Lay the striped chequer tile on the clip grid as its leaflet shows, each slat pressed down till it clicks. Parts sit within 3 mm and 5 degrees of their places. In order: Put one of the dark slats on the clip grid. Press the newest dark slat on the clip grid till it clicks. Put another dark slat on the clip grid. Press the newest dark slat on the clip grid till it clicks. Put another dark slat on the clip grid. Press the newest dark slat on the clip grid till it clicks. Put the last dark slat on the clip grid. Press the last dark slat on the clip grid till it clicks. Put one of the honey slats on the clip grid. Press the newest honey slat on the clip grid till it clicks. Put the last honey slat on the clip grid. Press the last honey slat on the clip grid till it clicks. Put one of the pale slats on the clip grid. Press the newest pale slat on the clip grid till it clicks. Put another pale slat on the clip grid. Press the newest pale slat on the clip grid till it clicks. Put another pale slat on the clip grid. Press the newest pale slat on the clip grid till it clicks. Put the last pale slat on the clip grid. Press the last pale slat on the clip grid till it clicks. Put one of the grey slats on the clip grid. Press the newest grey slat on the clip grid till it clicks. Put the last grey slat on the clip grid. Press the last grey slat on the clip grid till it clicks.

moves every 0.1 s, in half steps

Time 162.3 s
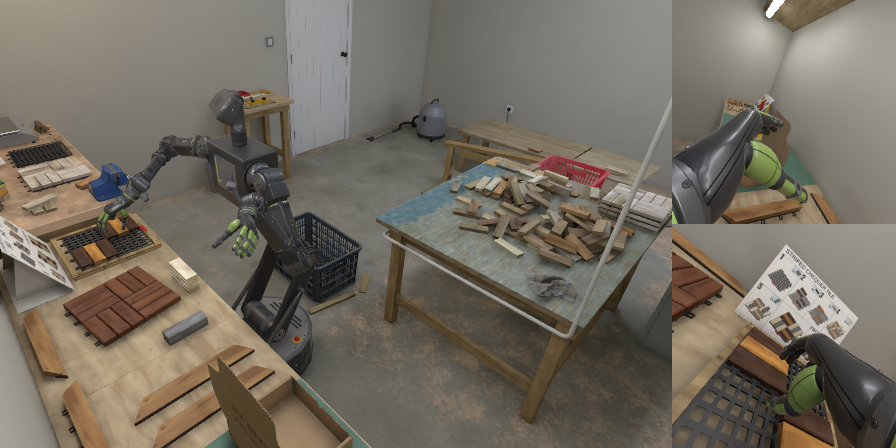C533 R265758630477595479431469435060t515509624i524584626m507584625r490540566l479540559e302703733 L422683495446535423431534564096t515512623i521394624m504394625r487393622l472396602e467742557

R588496410494500508500
R593496414e489580427
R597496420
R600494424503500497500
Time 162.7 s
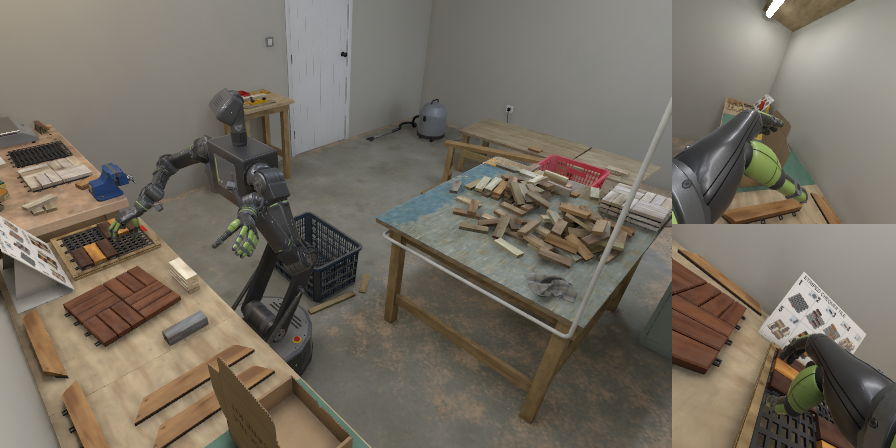C533 R285758612475594478432467435060t515509624i524584626m507584625r490540566l479540559e300721718 L422683495446535423431534564096t515512623i521394624m504394625r487393622l472396602e467742557

R602496429508500492500
R605496435510500487500e505558384
R608496439513500486500e509546377
R610496444516498483500
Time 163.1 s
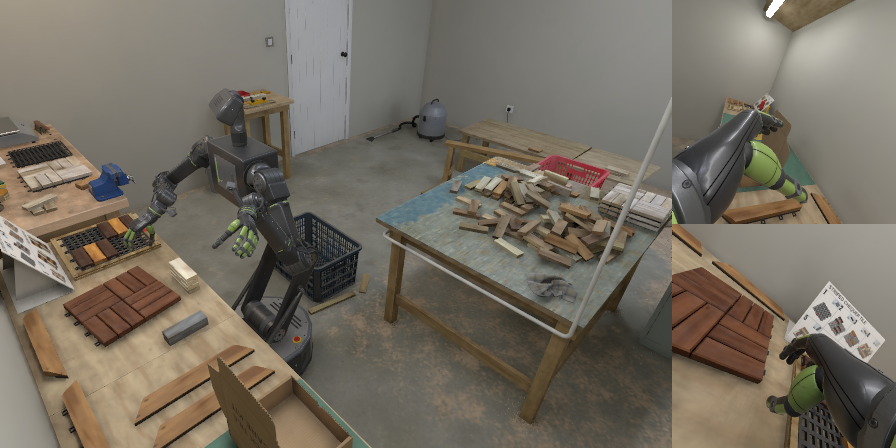C533 R308757598484598486429478433060t515509624i524584626m507584625r490540566l479540559e302734693 L422683495446535423431534564096t515512623i521394624m504394625r487393622l472396602e467742557

R611496447517498481500
R611496451516500483500
R612496456514500482500
R603498460513500486500e551512400
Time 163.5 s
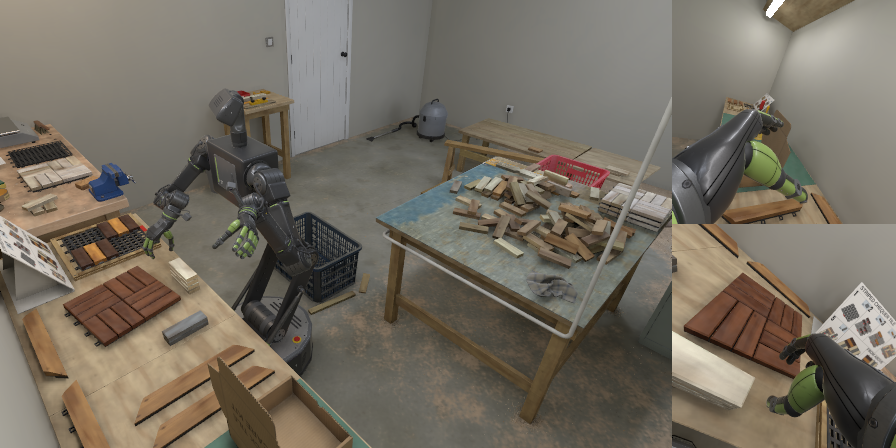C533 R333756587497600497428496431060t515509624i524584626m507584625r490540566l479540559e311741667 L422683495446535423431534564096t515512623i521394624m504394625r487393622l472396602e467742557

R588502469509500491500e547506420
R561510481504500495500
R535516491
R514510498
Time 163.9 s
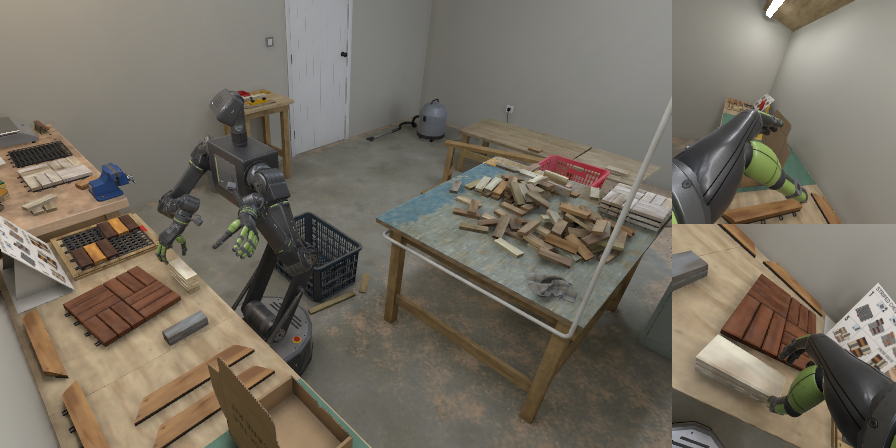C533 R344758583499600501428500431060t515509624i524584626m507584625r490540566l479540559e318743655 L422683495446535423431534564096t515512623i521394624m504394625r487393622l472396602e467742557

hold
hold
hold
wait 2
R498500504
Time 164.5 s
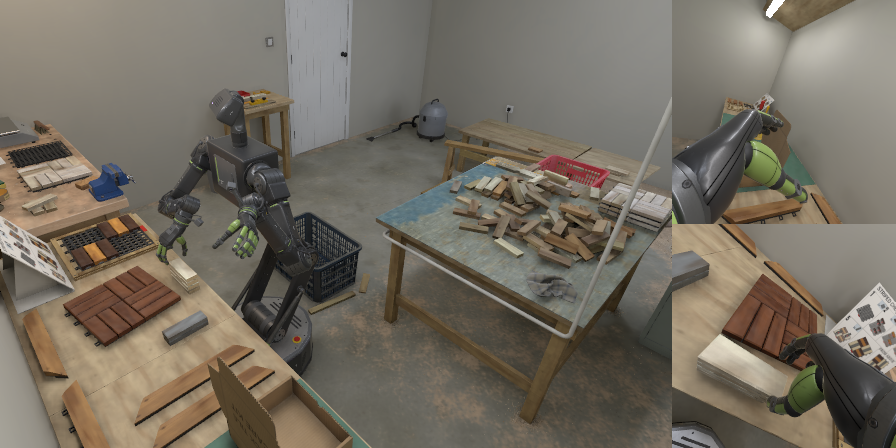C533 R345759583500600500428500431060t515509624i524584626m507584625r490540566l479540559e319743655 L422683495446535423431534564096t515512623i521394624m504394625r487393622l472396602e467742557

R498500505
hold
hold
hold
R513504490
